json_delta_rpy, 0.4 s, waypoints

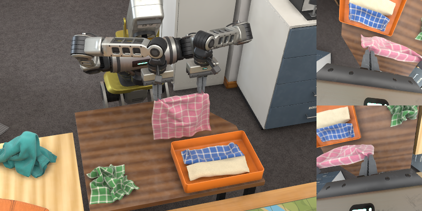R 418 -36 1056, 9 -1 -100, 0 -100 1, 2. L 418 138 1057, 10 0 -100, 0 -100 0, 2. Base. Camera 1632 -407 2164, -71 22 -67, 28 96 2

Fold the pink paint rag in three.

{"right": {"position": {"x": 2.2, "y": 42.7, "z": -0.2}, "rotation": {"roll": 0.1, "pitch": 0.7, "yaw": 0.0}, "grip": 0.00}, "left": {"position": {"x": 1.9, "y": 41.6, "z": 0.7}, "rotation": {"roll": 0.2, "pitch": 0.7, "yaw": -0.1}, "grip": 0.00}, "base": {"forward": -0.1, "left": 0.0, "turn_left": 0.0}}
